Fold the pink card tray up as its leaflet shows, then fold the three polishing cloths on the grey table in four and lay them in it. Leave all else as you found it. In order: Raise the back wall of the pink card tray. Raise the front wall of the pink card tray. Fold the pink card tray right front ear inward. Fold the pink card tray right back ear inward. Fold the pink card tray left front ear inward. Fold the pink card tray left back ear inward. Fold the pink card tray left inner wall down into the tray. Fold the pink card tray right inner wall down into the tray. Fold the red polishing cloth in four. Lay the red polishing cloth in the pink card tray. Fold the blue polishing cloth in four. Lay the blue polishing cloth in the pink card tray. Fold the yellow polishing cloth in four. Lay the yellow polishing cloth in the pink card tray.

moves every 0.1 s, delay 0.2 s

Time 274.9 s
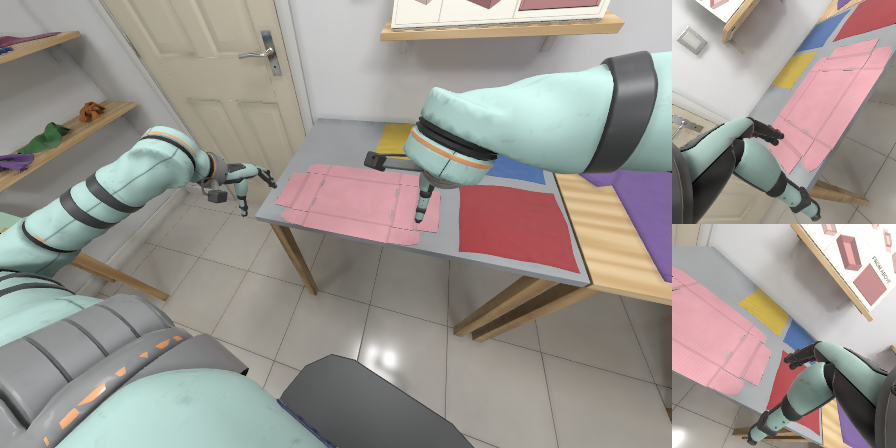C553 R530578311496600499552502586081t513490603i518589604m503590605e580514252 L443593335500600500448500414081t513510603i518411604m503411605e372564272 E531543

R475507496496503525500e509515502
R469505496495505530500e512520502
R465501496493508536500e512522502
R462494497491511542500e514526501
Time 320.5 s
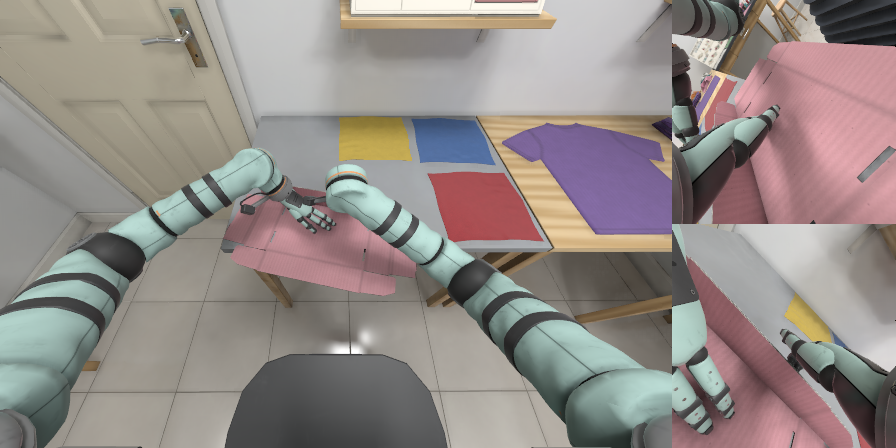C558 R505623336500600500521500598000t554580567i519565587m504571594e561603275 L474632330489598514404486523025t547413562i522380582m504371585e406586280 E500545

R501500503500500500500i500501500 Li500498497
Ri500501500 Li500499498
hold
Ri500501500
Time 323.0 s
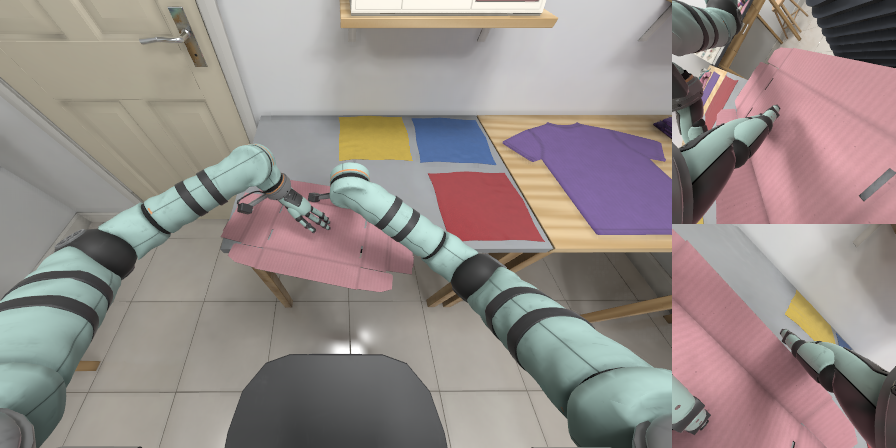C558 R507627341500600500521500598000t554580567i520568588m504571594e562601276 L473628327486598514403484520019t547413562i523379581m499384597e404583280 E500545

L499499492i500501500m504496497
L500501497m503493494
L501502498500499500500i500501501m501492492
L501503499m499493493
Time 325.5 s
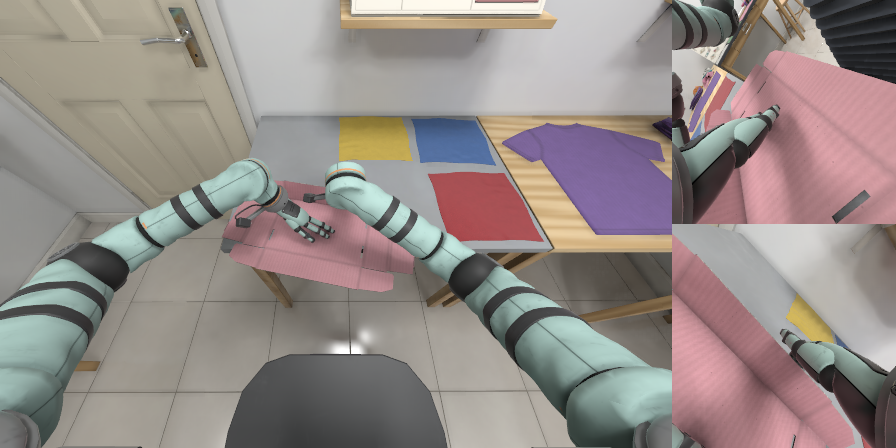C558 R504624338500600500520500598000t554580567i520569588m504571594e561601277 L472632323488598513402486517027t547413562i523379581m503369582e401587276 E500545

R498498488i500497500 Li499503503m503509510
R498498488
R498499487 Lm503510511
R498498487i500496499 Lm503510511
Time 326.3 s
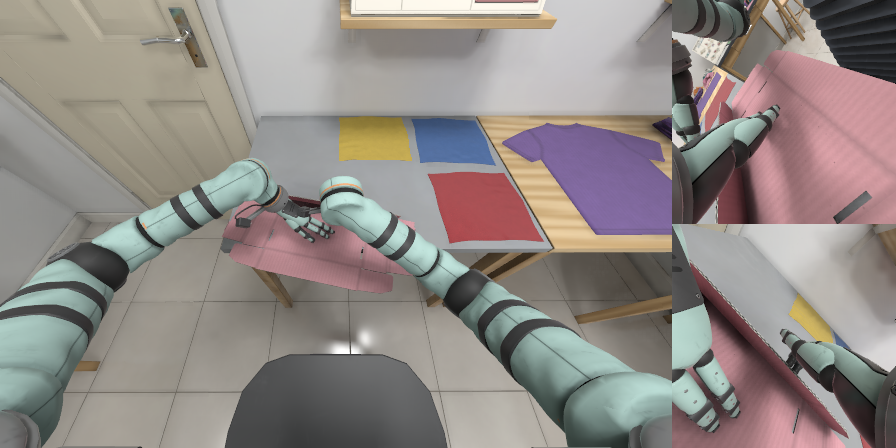C558 R502623328500600500521500598000t554580567i519569589m504572593e559606271 L472632323489598513403486518026t547413562i523380582m505369583e401587276 E500545

R498508490
R498509491m500497500 Li499501502m501511511
R498510491 Li499501501m501512512
R498512492i500496500m499495501 L499504500i499503503
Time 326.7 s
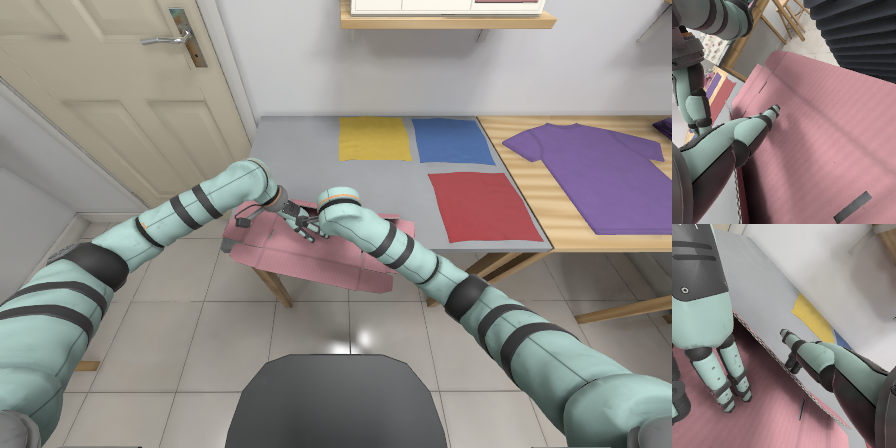C558 R502625325500600501521499598000t554580567i519568587m505573592e559608269 L472632323489598513402487518025t547413562i523380582m505370584e401587276 E500545

R499514493i500496501m499494502 Li499504504m499511511
R499513494 Li499500499
R499513495i500495502m499492503 Lm498511510
Rm499491503 Li499499498m498511510
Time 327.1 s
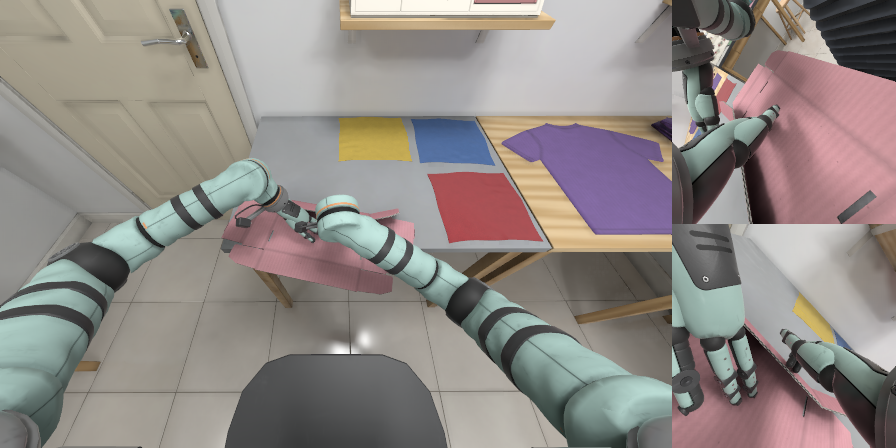C558 R501627324500600503521497598000t554580567i519569586m504575591e559609269 L473632323489599513403487518024t547413562i522382584m506371585e401587277 E500545

Li500499498m497512511
Ri500494503m499490504 Li500499497
Rm499489504 Li500499497m497513511
R500512495 Li500499497
R500511496m499488504 Li500499497m497513512
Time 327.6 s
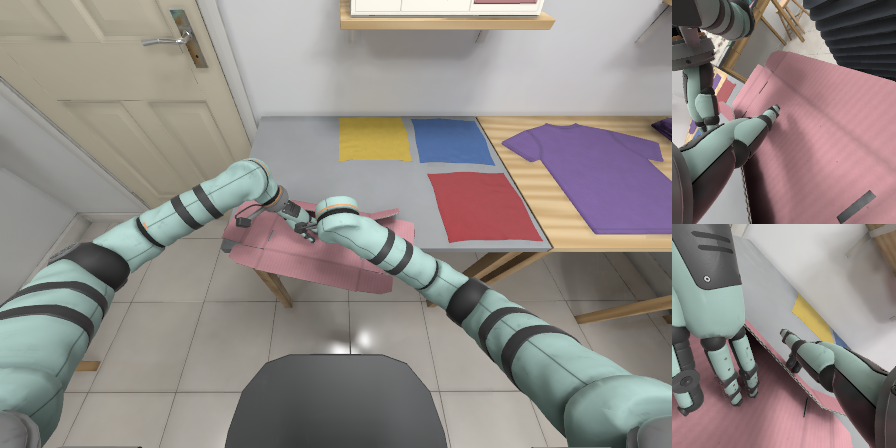C558 R501627324500600504521496598000t554580567i519568587m504574592e560609269 L473632323489599513403487518025t547413562i522381583m505371585e401587277 E500545

R500508497i501495502 Li500499496m497513512
R500504499m499488503 Lm497515513
R501500501m500488502 Li501499496m497513512
R502496504 Li501500499m496513513
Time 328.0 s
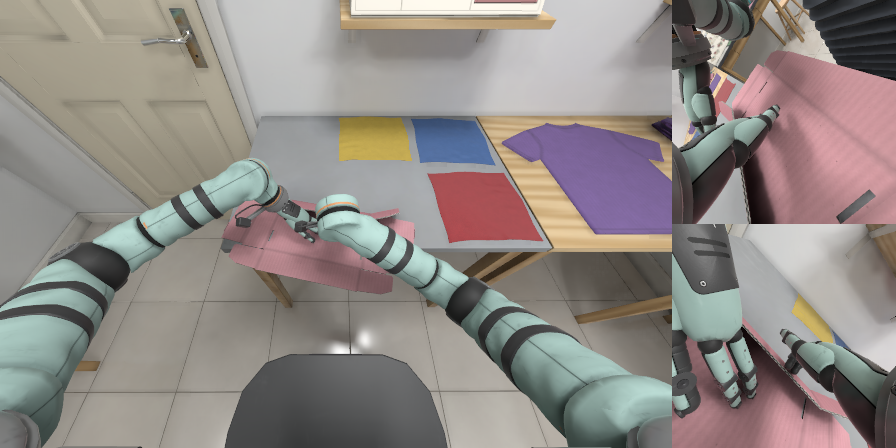C558 R501626324500600503520497598000t554580567i519567589m504573594e559609269 L473632323489599513403487518025t547413562i522380582m505371584e401587277 E500545

R502493507i500501500m500490500 Li500500502m496515514
R502493510i499503499m500492498 Li500501503m496516515
R503495512i499504499m500495497e504490510 Li500502503m496514514
R504498513m500499498 Li500500501m496514514
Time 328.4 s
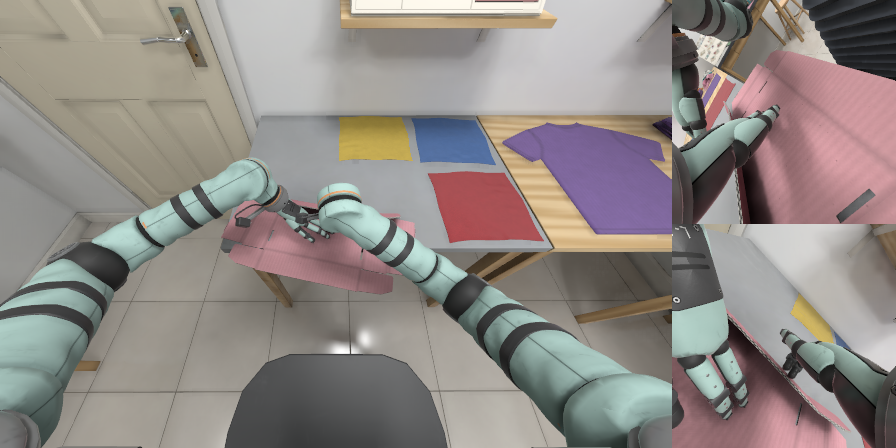C558 R502623326500600501520499598000t554580567i520564590m504565596e558608270 L473632322489598513403487519026t547413562i522379580m504370584e401587276 E500545

R504499514m500501499
R503500515m500503499
R503500515m500504499 Li500500499m496514513
R504501514m500504499 Li500501500m496513513
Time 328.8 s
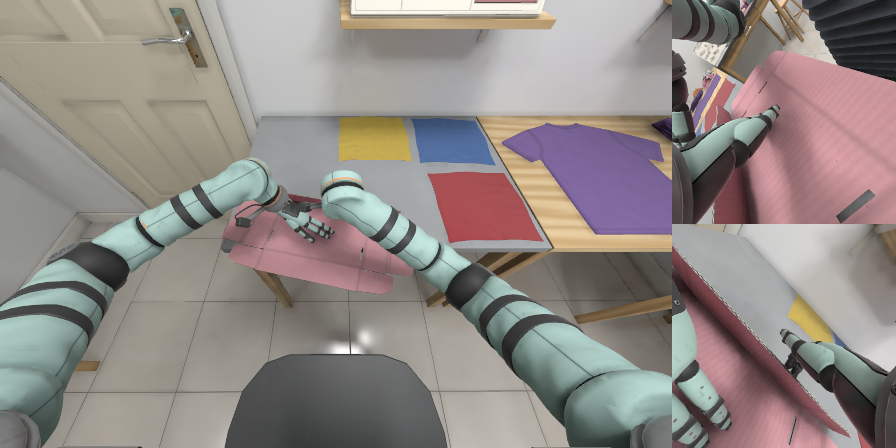C558 R503623333500600500520500598000t554580567i519567589m504564594e559604274 L473632323489598514403487519026t547413562i522379581m504370585e401587276 E500545

R504502513m500504500 Li500500499
R503503513 Li500499500
R503504511m500502501 Lm496515513
R502504507
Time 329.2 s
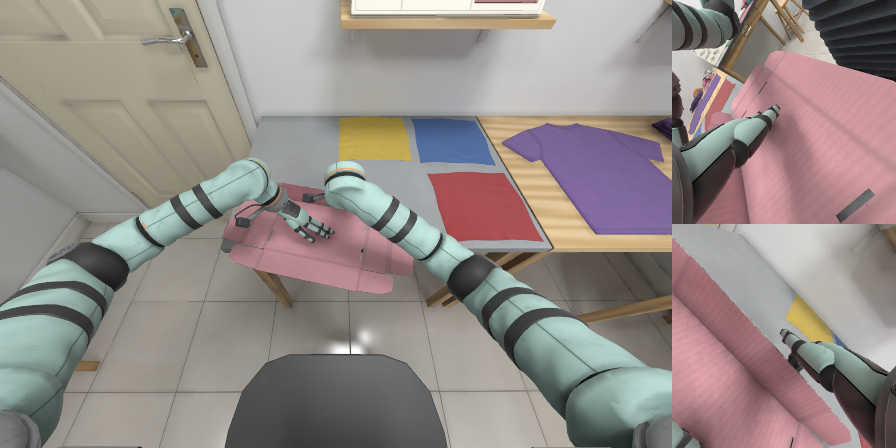C558 R504624339500600500520500598000t554580567i519567589m504569593e560601277 L473632323489598514403487519025t547413562i522380581m504370585e401587276 E500545

R502502504 Li500501501
Li500501500m496515513
R500500500
Lm495515513
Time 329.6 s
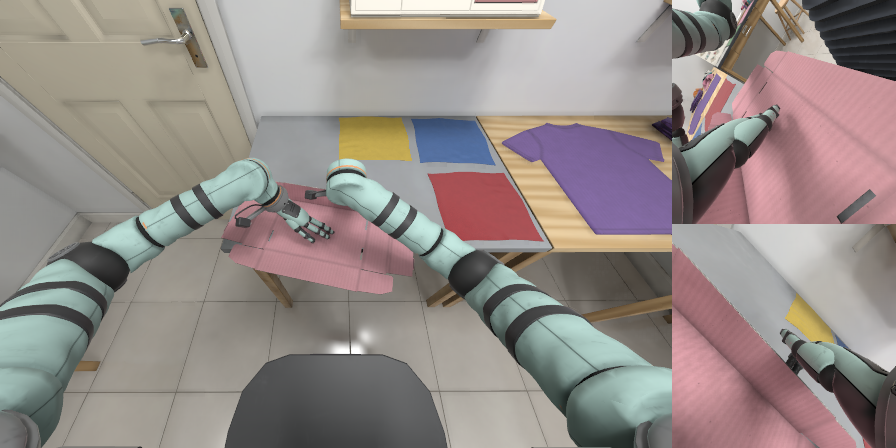C558 R505625342500600500520500598000t554580567i519567589m504570594e561600278 L473632323489598514403487519025t547413562i522379582m504371585e401587276 E500545

hold
R501498500
R501494501500499500500 Lm497515513
R502489502 L498503501
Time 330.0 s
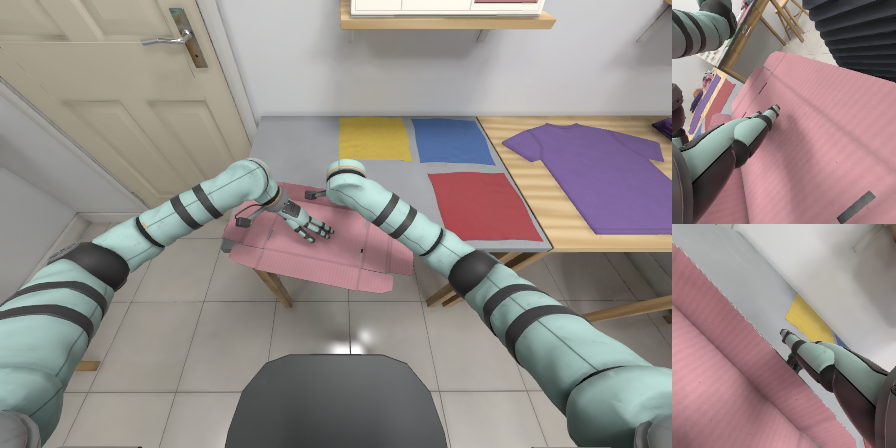C558 R505625342500600500520500598000t554580567i519567589m504570594e561599278 L473632323489598514403487519025t547413562i522380581m503371585e401587276 E500545

R503482503500498500500e502492507 L498502501
R503477504500498500500e503490508 L499502501m498515513
R504478503500497500500 L499502501m498515513
R505483501499495500500 L498502501m499515513
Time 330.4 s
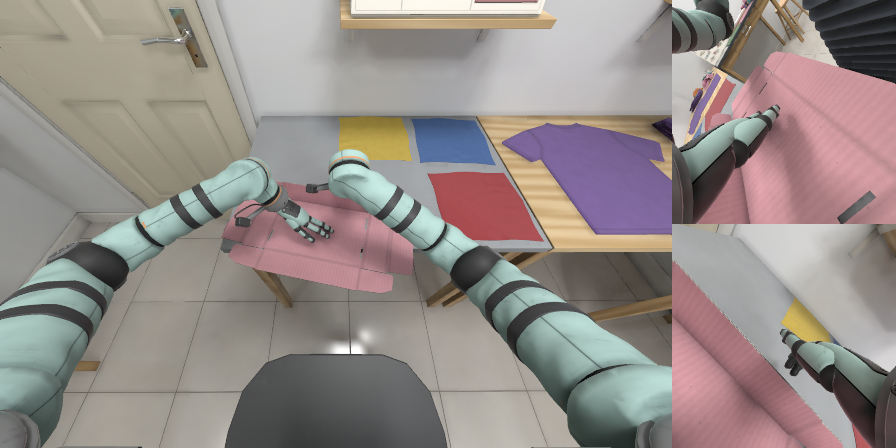C558 R506620343500600500518500598000t554580567i519567589m504570594e561598279 L473632323489598514403486518024t547413562i522380581m502372586e401586276 E500545

R506488499499491500500 L497502502
R508491497499488500500 L497503504m500513512
R510492495499487500500 L496503506m501512510
R512493494498487500500 L495503508m501511510
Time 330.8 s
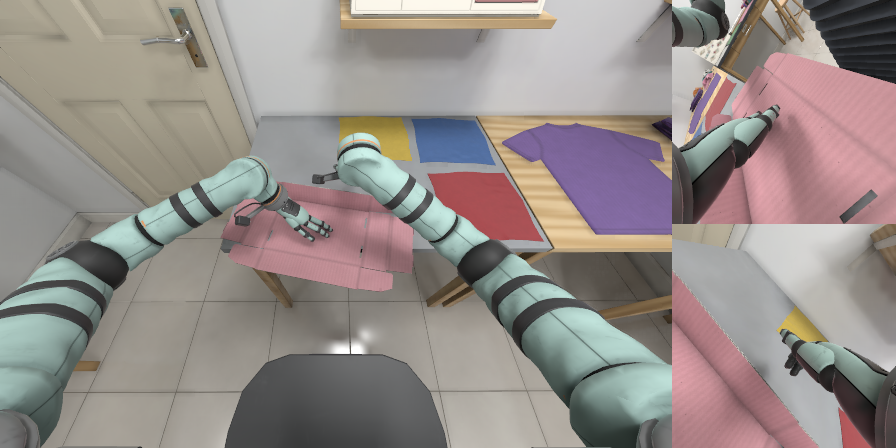C558 R508613343500600499508501600000t554580567i519567589m504570594e564595281 L472631323488598514403486518023t547413562i522380581m501374588e401586277 E500545

R514495493498486500500 L494503509
R515496491498486500500 L494503509m500510509
R516495489499487500500 L494503508m500510509
R518496487499487500500 L494503508m500509509
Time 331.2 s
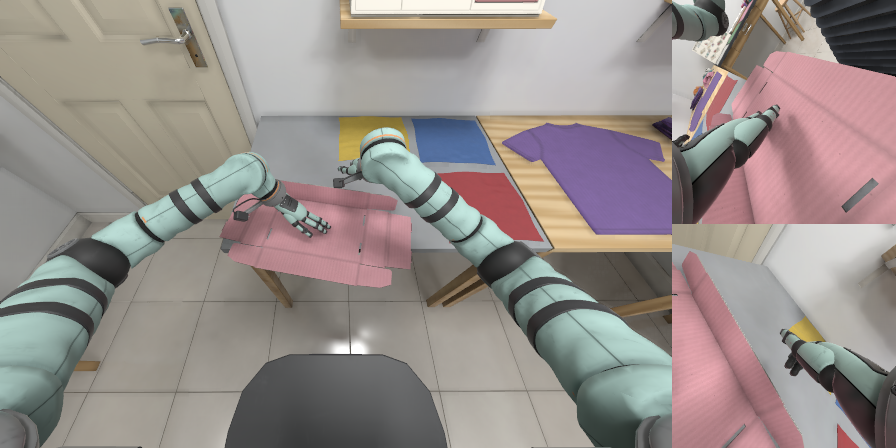C558 R513611340501600498487503599000t554580567i519567589m504570594e573594280 L471631326488598513403486518024t547413562i522380581m502373588e401585277 E500545

R519497486498487500500 L495503508m500509509
R517498487498489500500 L495503508m500509509
R512499490498492500500 L495503509
R508499493499495500500 L495503508m499509509
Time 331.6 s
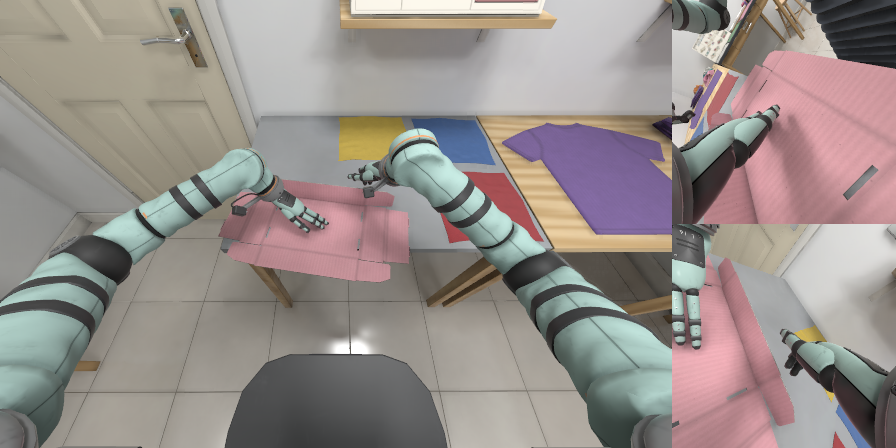C558 R521610335502600496467504594000t554580567i519567589m504570594e583594276 L469631330488598513403486518025t547413562i522380581m505371586e402585278 E500545

L495502506
L496502504m498509509
Lm497509509
hold
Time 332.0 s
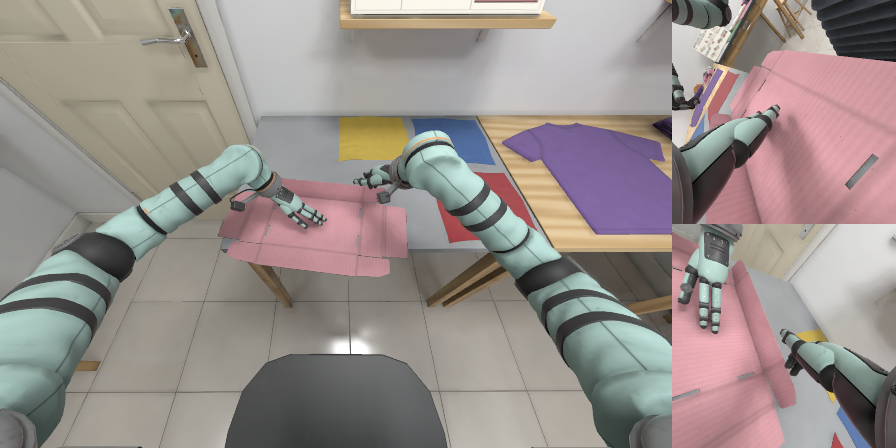C558 R524609332502600496461504592000t554580567i519567589m504570594e588594274 L467631333488598513403485518025t547413562i522380581m505371586e403584279 E500545

hold
Ri500501500
Rt499501499i501510505m500505502 Lm497509508
Rt497504497i501526507m500521507
Rt495505497i502541499m500541503 Lm497510508
Rt496504497i502538490m500549490 Lm497510509
